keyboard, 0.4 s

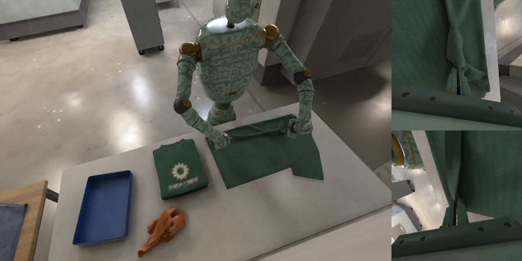R 47 1013 692, -17 80 58, 24 60 -76, 5. L 507 1007 740, -16 85 51, 27 -46 85, 3. Base. Camera 1853, -6 79 61, 100 7 0

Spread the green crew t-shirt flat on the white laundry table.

R> f3 i1 L> f7 e1 j1 x3
